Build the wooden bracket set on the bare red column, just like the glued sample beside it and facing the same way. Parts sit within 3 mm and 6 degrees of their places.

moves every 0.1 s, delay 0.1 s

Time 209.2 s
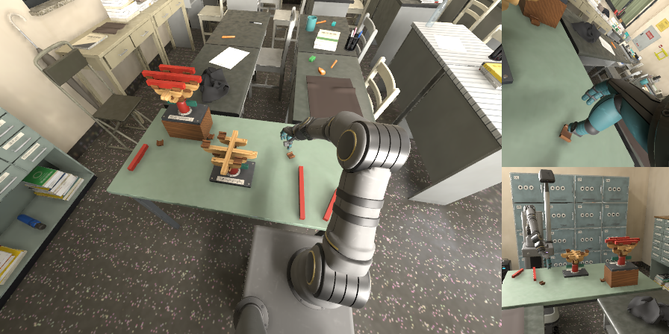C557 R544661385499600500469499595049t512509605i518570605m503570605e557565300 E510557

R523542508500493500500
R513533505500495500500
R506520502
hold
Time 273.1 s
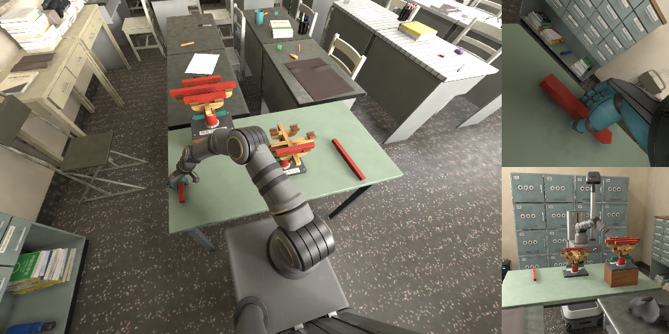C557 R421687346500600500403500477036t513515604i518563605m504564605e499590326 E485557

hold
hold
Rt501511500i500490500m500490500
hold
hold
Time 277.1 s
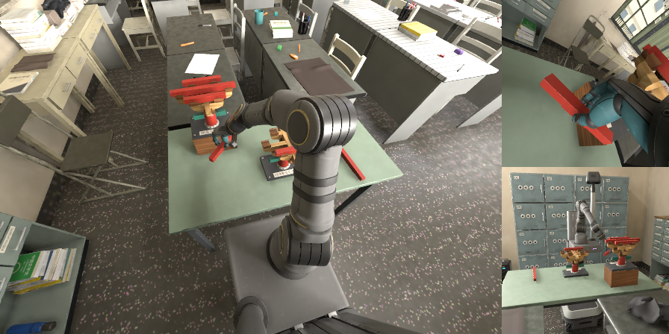C557 R471645371497600499411498546016t513525605i518553606m503553605e529554306 E485557

R563476524500523501500
R563477523500523500500
R564478522500523500500
R565479521500522500500
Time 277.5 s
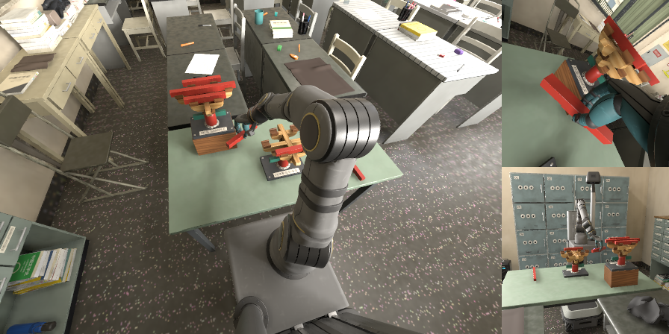C557 R495636380495600500429497571016t513525605i518553606m503553605e532550299 E485557

R565480520500522500500
R566483520500523500500
R566486519500523500500
R565492516500522500500
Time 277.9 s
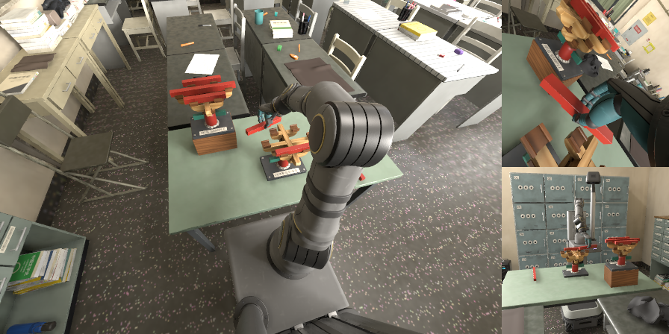C557 R517629387495600501450497587016t513525605i518553606m503553605e535549295 E485557

R560499513500520500500
R545509509500516500500
R527515505500511500500
R512513502
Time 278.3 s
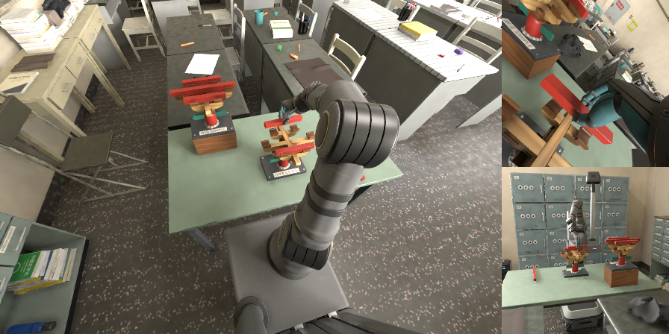C557 R535630391495600502470497595016t513525605i518553606m503553605e537549296 E485557

hold
hold
R500500500500500499500
hold
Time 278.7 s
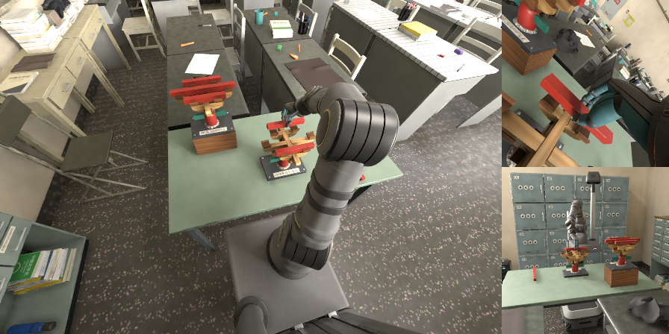C557 R537632391495600502474497596016t513525605i518553606m503553605e538550297 E485557

hold
hold
R500505501
R501510501
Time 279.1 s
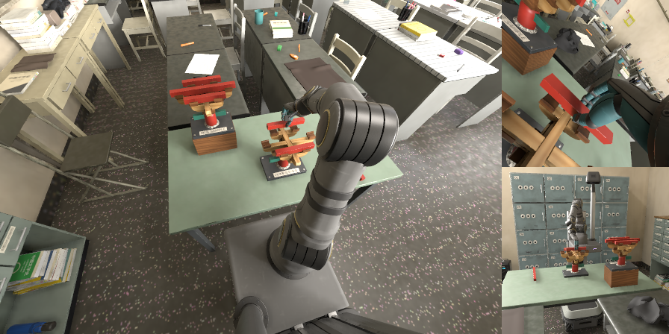C557 R537632391496600502473497596016t513525605i518553606m503553605e538550297 E485557

R501513500
R501511500
R500510500
R500509501
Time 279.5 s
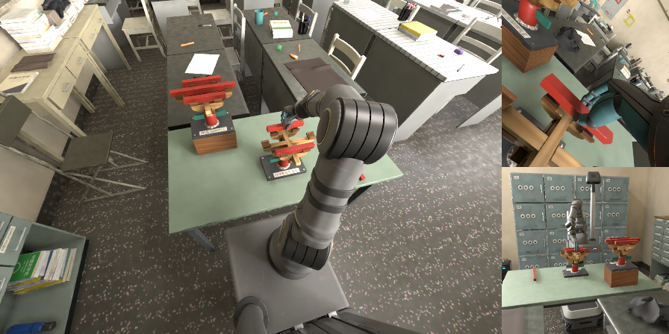C557 R537636391496600502473497596016t513525605i518553606m503553605e539551299 E485557

R500509501
R500509500501499500500
hold
hold
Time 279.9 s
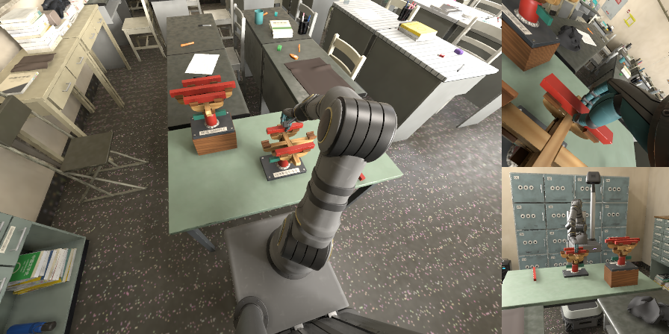C557 R537639391496600502473497596016t513525605i518553606m503553605e540551300 E485557

hold
hold
Rt498493500i500507500m500507500
Rt497482499i500514500m500513500
Rt497483498i499513500m500512499
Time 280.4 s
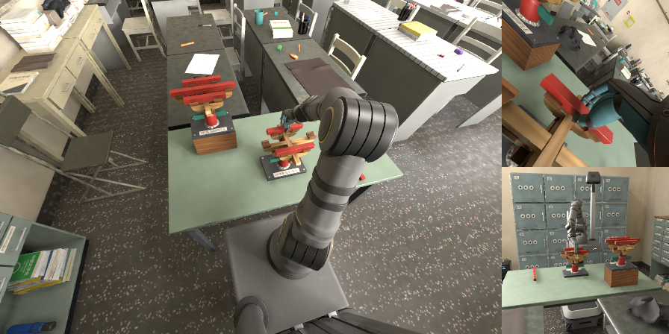C557 R537640391496600503473496596021t513523605i518556606m503556605e540551300 E485557

R500500501t498487498i500509499m500510499
Rt499500500i500501499m500502500
Rt500505501i501498500m500499501
R500500500t501507501
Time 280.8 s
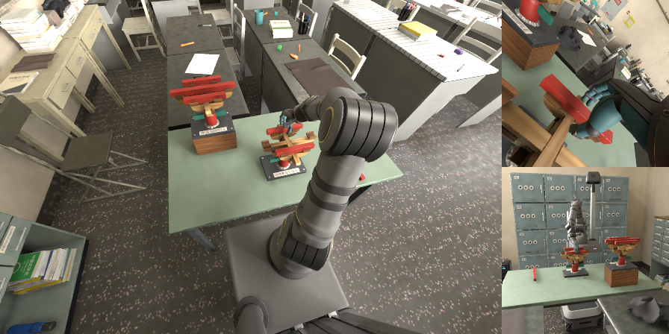C557 R537640391496600503473496596045t510509604i517566605m503567605e540551300 E485557

Ri500498500
hold
hold
Rt500501500
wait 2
R500490500t502500500m500499500
R502480500500501500500
